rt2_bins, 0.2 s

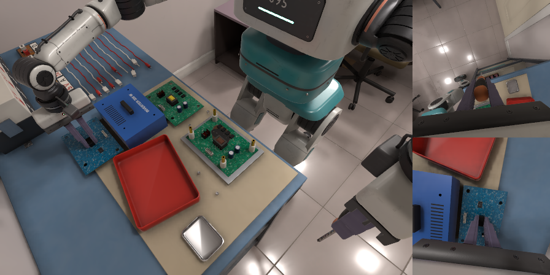R 634 -254 36, 0 0 -100, 100 0 0, 15. L 406 362 253, 0 0 -100, 98 -18 0, 29. Base. Camera 615 302 614, -35 -45 -82, -74 67 -5

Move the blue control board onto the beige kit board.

0 129 128 125 128 128 128 255 128 128 128 128 128 128 255 128 128 128
